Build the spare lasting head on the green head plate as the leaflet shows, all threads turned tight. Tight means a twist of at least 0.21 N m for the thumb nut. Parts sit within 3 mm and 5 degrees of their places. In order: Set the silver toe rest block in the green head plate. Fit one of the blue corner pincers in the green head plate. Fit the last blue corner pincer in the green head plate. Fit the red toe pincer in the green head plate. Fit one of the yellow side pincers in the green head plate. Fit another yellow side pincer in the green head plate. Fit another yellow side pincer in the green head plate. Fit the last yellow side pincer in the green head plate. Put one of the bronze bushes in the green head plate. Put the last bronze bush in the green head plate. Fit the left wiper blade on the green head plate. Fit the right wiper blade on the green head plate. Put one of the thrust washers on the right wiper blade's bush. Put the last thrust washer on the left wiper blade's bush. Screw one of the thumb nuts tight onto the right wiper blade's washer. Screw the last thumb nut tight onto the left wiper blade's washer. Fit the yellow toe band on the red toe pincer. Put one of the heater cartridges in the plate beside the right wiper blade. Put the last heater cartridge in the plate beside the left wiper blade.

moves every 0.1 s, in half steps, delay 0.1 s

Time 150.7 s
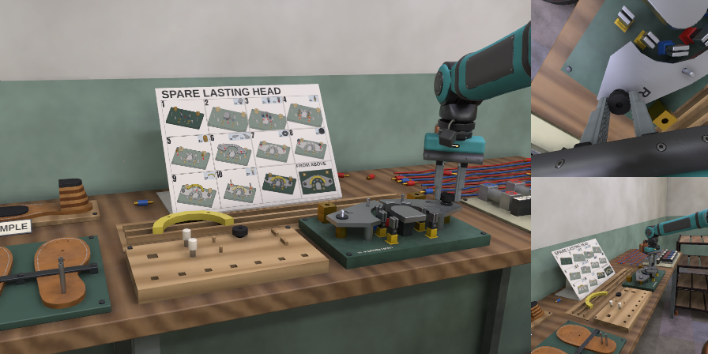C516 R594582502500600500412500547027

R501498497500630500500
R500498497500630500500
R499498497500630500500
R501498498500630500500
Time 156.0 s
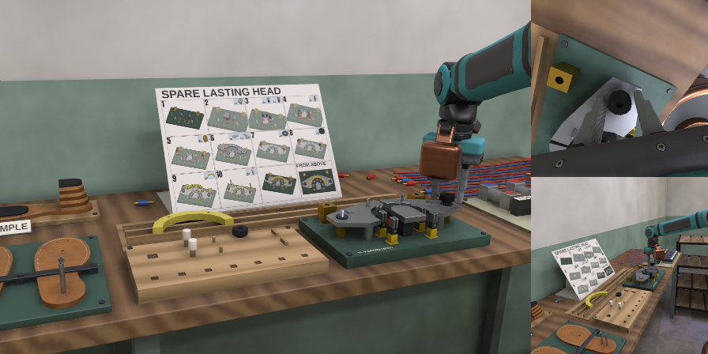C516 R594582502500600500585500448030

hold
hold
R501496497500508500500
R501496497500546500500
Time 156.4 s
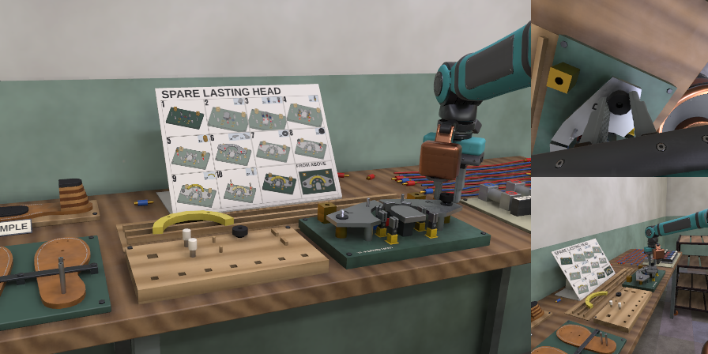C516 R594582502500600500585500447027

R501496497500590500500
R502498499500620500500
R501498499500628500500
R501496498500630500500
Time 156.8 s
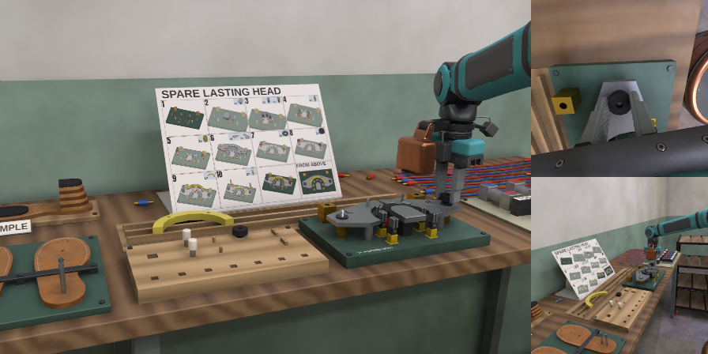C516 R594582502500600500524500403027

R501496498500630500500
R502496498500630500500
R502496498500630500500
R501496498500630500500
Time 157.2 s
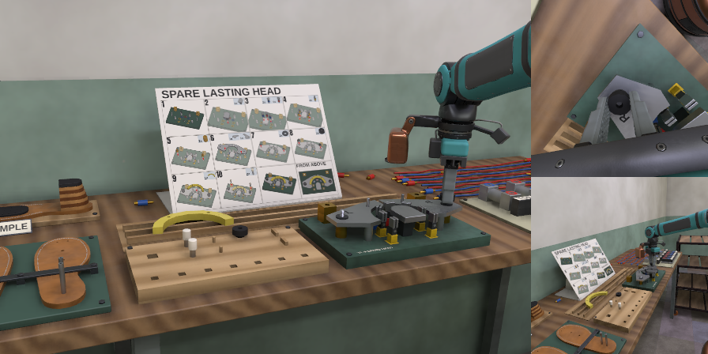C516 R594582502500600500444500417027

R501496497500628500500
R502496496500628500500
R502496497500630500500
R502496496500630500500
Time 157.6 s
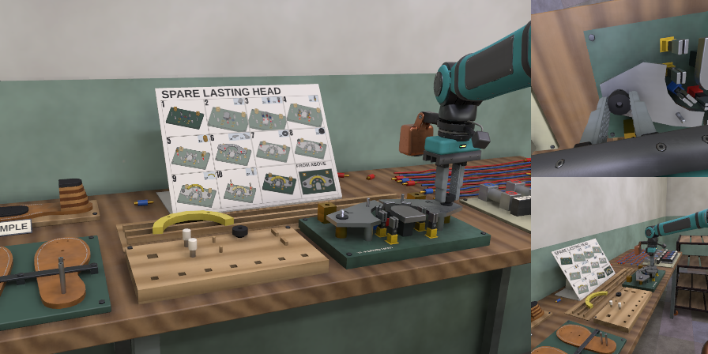C516 R594582502500600500403500476027

R501498496500630500500
R500498496500630500500
R501498496500630500500
R501496497500630500500
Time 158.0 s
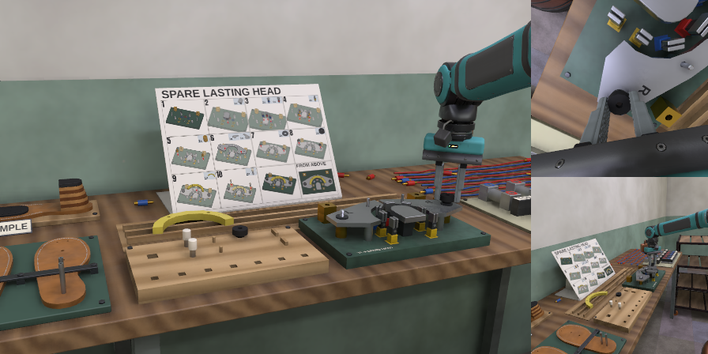C516 R594582502500600500417500556027

R501496497500630500500
R500496497500630500500
R499496497500630500500
R501496498500630500500
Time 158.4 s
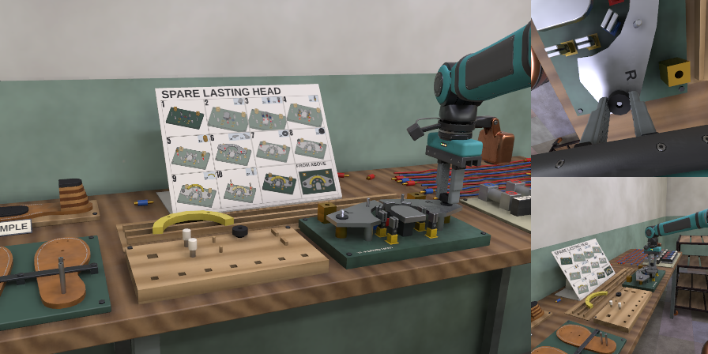C516 R594582502500600500496500600027

R500496498500630500500
R500496498500630500500
R501496498500628500500
R501496497500628500500
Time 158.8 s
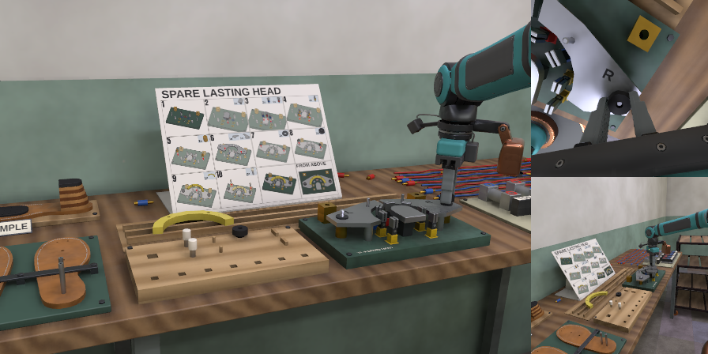C516 R594582502500600500571500570027

R500496497500624500500
R501496498500592500500
R501496498500552500500
R501496498500520500500
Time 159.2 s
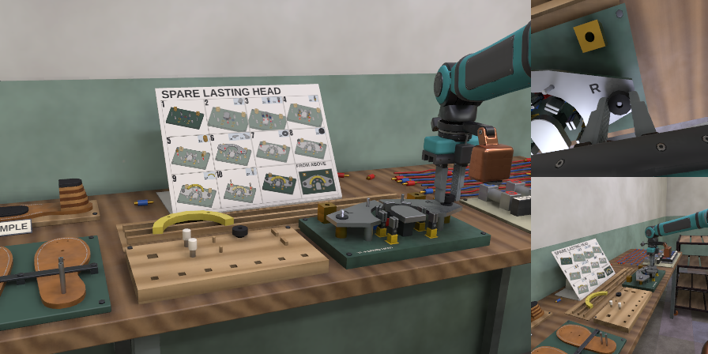C516 R594582502500600500597500525027

hold
hold
hold
R500496498500500500511
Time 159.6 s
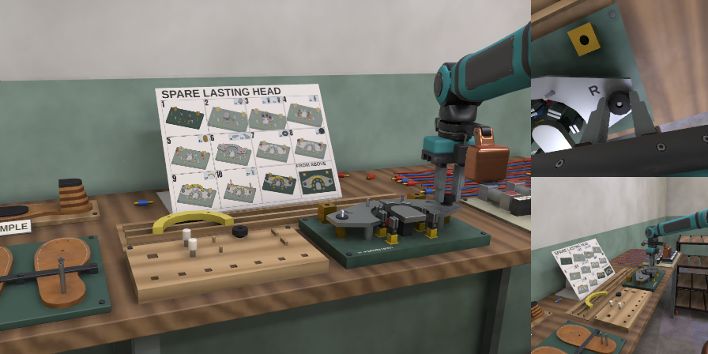C516 R594582502500600500597500523027

hold
hold
hold
R502498499500476500500
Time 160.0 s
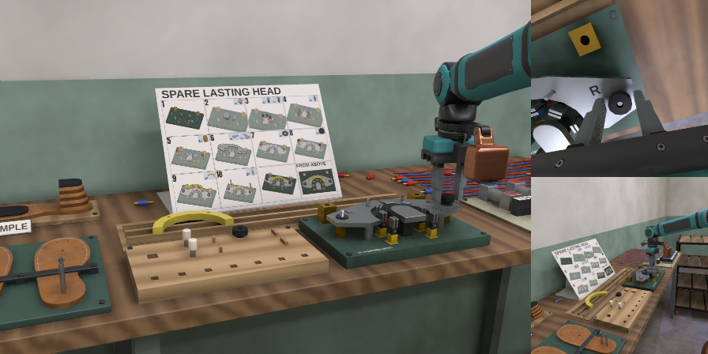C516 R594582502500600500597500523038

R502498499500430500500
R501498498500392500500
R502498496500374500500
R501498496500370500500
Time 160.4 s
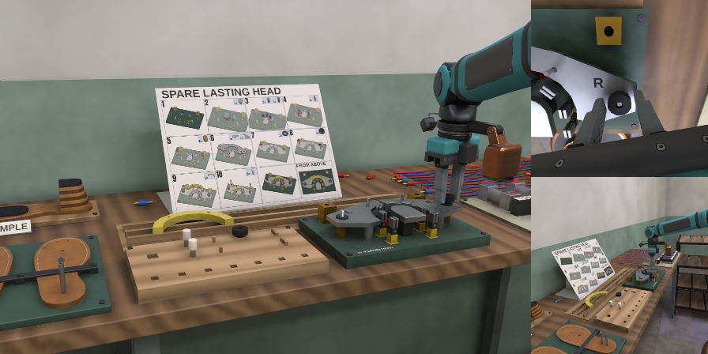C516 R594582502500600500569500572038

R503498497500370500500
R502496499500370500500
R502496499500370500500
R500496498500370502500
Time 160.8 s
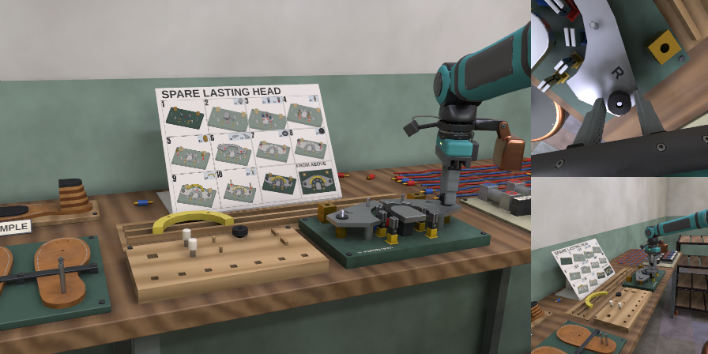C516 R594582502500600499493501600038

R500498498502372502500
R501498498502372501500
R502498496502370501500
R503496497500370500500
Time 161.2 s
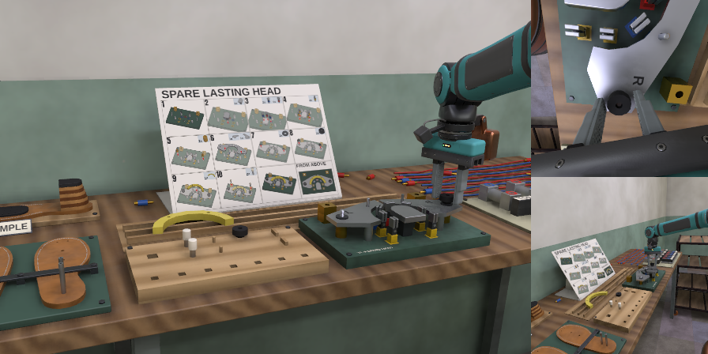C516 R594582502500600500415500553038

R503496498500370500500
R501496497500370500500
R501498498500370502500
R500498498500370502500
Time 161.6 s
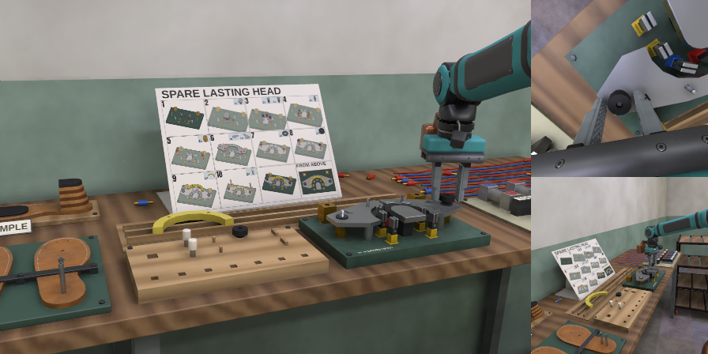C516 R594582502500600499402500483038

R502498498500372502500
R501498498500386500500
R501496498502412501500
R501496499501446501500
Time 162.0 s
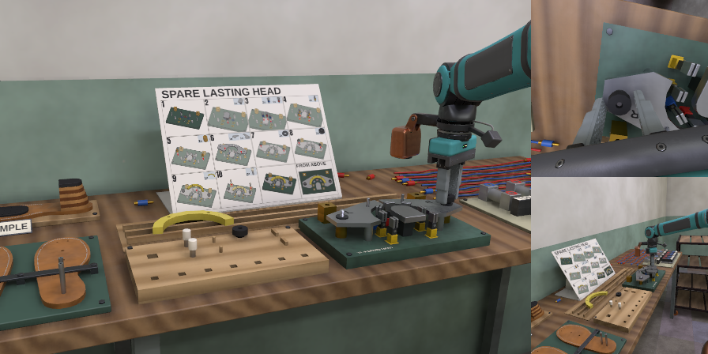C516 R594582502500600500439500421038

R503496498500474500500
hold
R501498497
hold
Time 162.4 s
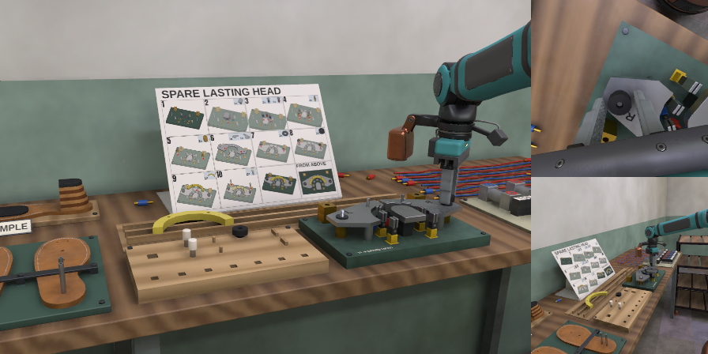C516 R594582502500600500448500415038

R501498497501502502462
hold
R501498497500500500500
hold
R501496497500524500500
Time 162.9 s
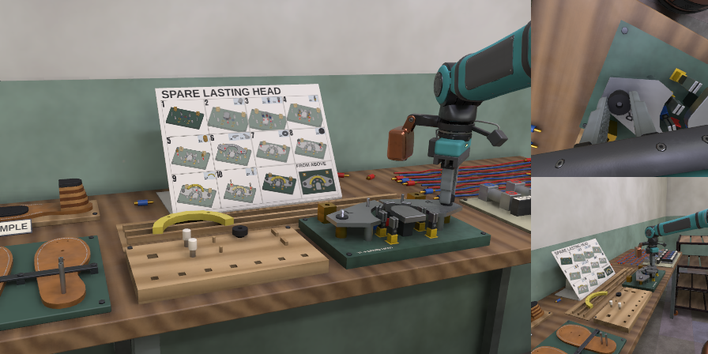C516 R594582502500600500448500415027

R501498497500570500500
R501498497500608500500
R500498497500626500500
R502498497500630500500
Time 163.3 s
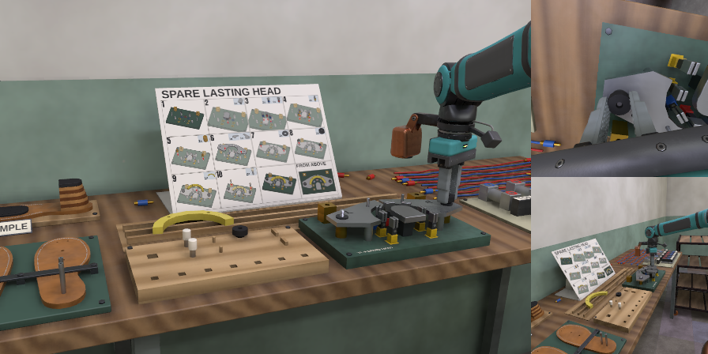C516 R594582502500600500415500447027

R502498496500630500500
R501498496500630500500
R500498498500630500500
R502498498500630500500
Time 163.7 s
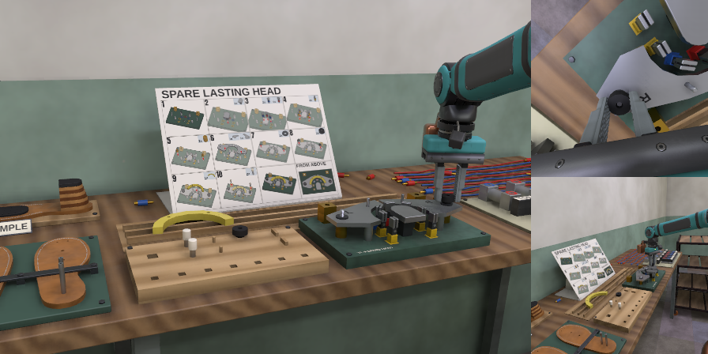C516 R594582502500600500404500528027

R501498497500630500500
R501498497500612500500
R500498497500580500500
R501496498500560500500
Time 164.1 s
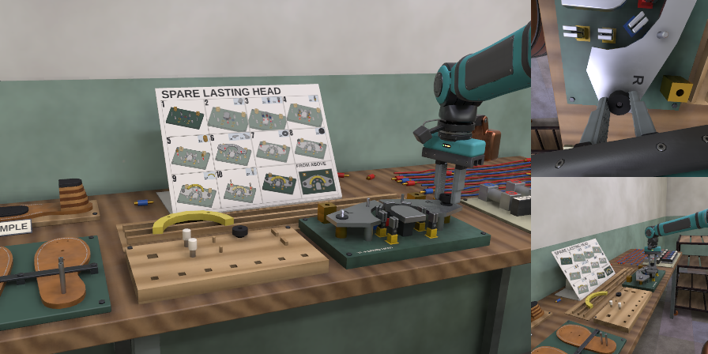C516 R594582502500600500455500589027

R501498498500562500500
R501498498500570500500
R501498498500570500500
R500498498500564500500
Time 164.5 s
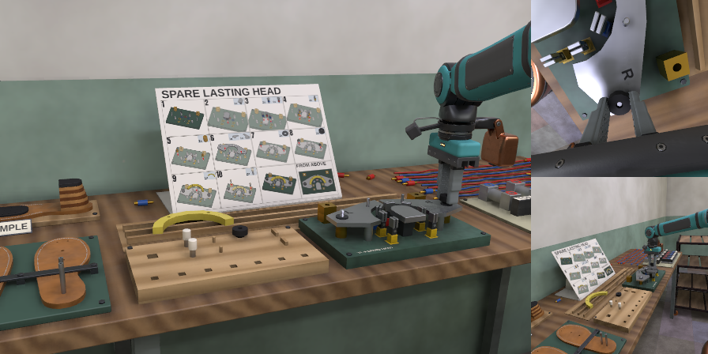C516 R594582502500600500495500600027

R500498498500556500500
R500498498500550500500
R502498498500544500500
R502498498500534500500
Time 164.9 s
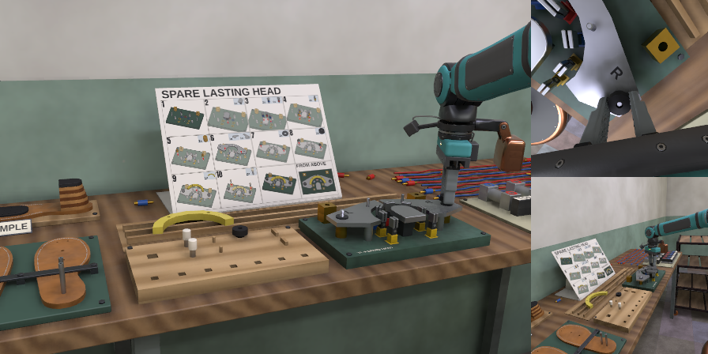C516 R594582502500600500524500597027

R501498498500520500500
R501498497500498500500
hold
hold
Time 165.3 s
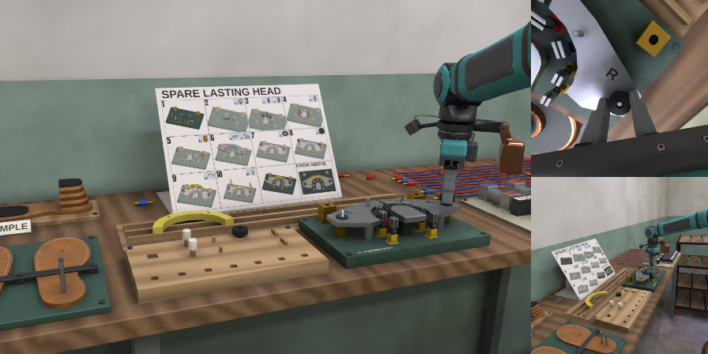C516 R594582502500600500533500595027

hold
hold
R501498497500496500511
hold
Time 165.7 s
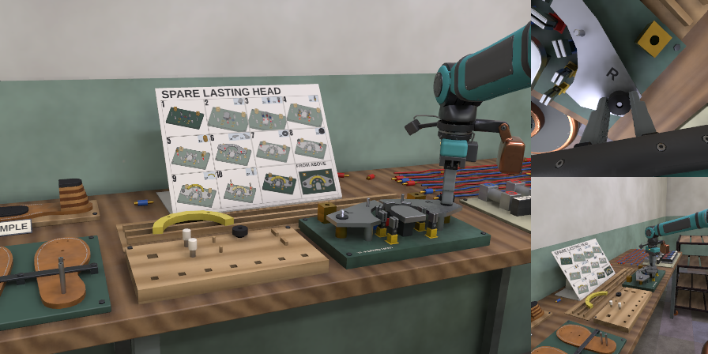C516 R594582502500600500532500595038

R501496497
R501482497
R499466498500498500500
R481448493500480500500
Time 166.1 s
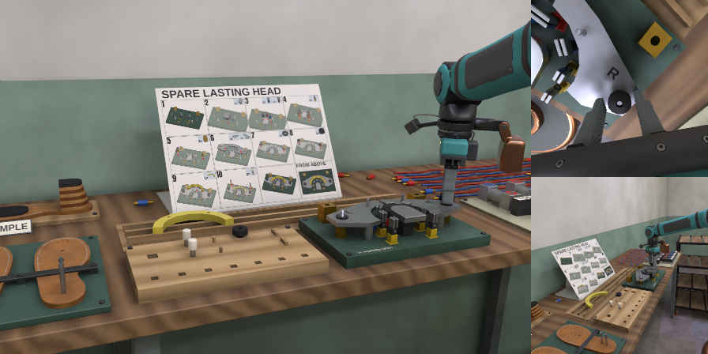C516 R594579502500600500530500596038

R454442487500458500500
R423454478501432502500
R403476474500412502506
R391494472500400502500
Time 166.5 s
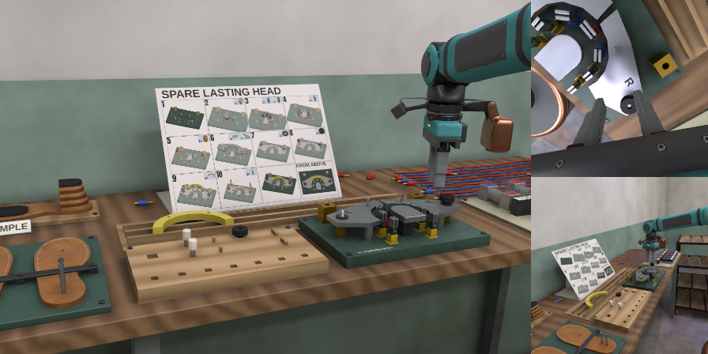C516 R579572499500600500485500599044

R388502472500398500500
R388502471500398500500
R389500470499398502500
R389500469501398503500
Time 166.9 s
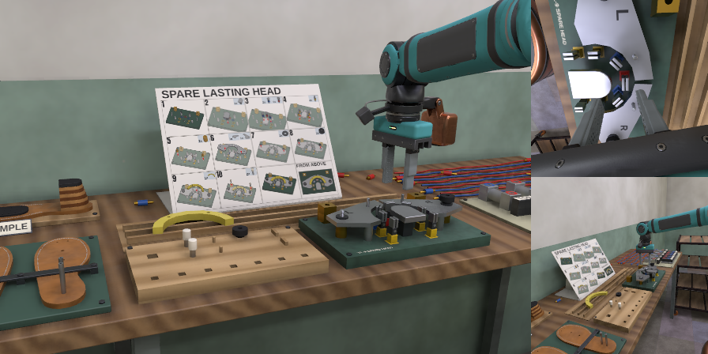C516 R558573494501600499427501568044

R389500470500398503500
R387500470501398502500
R388500471501398502500
R388502472501398502500
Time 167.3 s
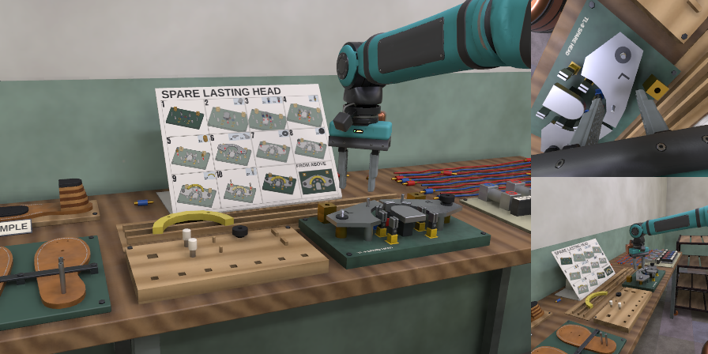C516 R537573489501600500400501509044

R389502471498396502500
R388502471498396502500
R387500471500398502500
R387500472499398502500
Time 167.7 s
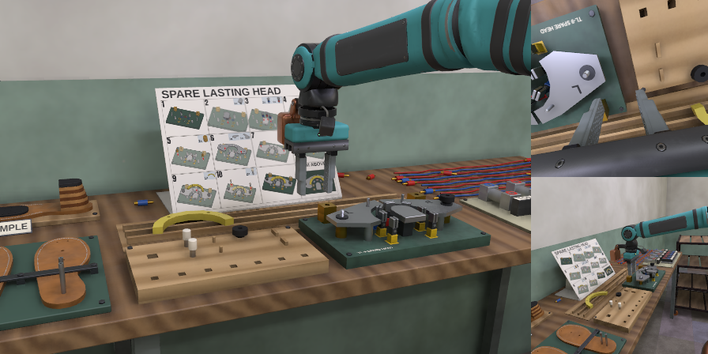C516 R519574484501600500412501452044

R388500471499398502500
R392502472499402502500
R398502474500408503500
R414514478499422503500
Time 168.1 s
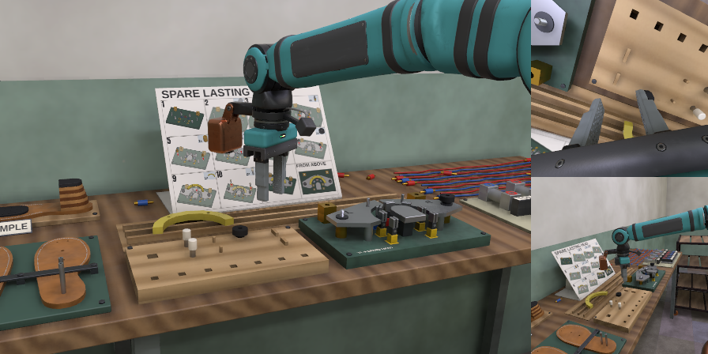C516 R498575479501600500458500409044

R434528482501440502500
R461536489500464500500
R482532494500482500500
R495520497
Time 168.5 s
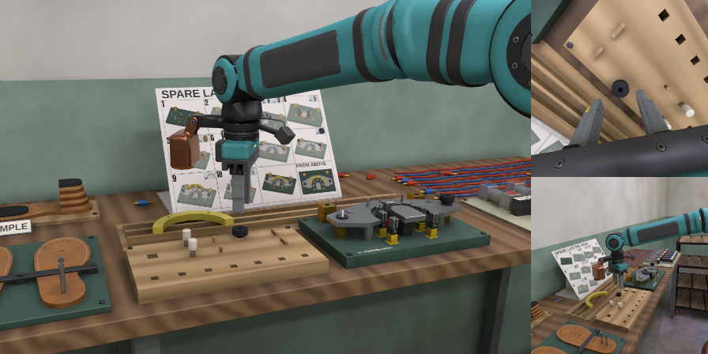C516 R489581477501600500486500401044

hold
R502498498
hold
hold
R502510498
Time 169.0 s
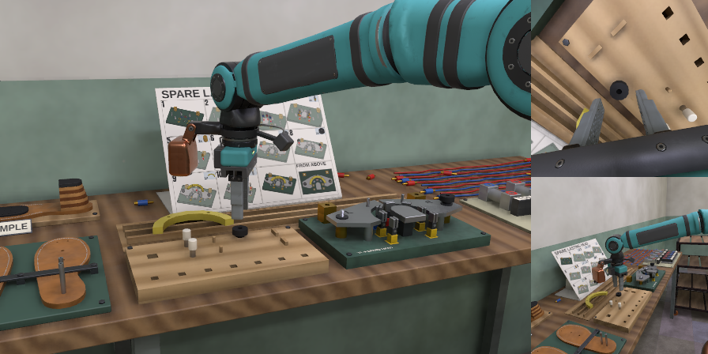C516 R489582477501600500486500401044

R502524498500502502500
R502536500
R502540500500502502500
R502536498
